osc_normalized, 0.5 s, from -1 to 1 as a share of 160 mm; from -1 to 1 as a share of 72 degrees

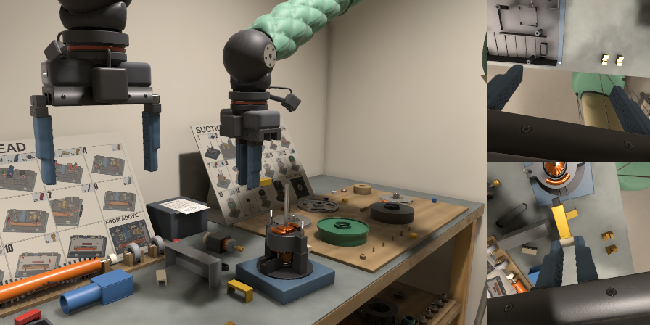R 529 128 1040, -1 0 -100, -100 0 1, 16. L 456 408 1106, 0 0 -100, 0 -100 0, 110. Base. Camera -29 580 1204, 77 -61 -18, -62 -79 1

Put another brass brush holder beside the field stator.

[-0.001, 0.005, -0.564, 0.001, -0.003, -0.001, 1.00, 0.003, -0.008, 0.002, 0.000, 0.000, 0.000, -1.00, 0.000, 0.000, 0.000]
